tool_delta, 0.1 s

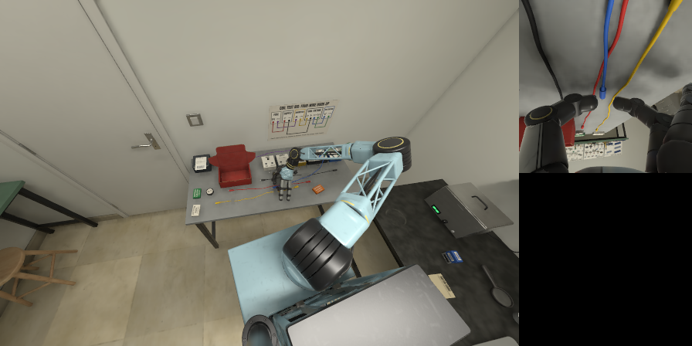R 110 1003 631, -45 85 -28, 36 -11 -93, 23, tips 0 -24 158, 30 125 157, 0 22 160, -30 122 159. Camera 1026, 0 80 60, 100 0 0

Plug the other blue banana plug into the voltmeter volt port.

R505498507500500500501t500500500i500500500m500500500r500503498
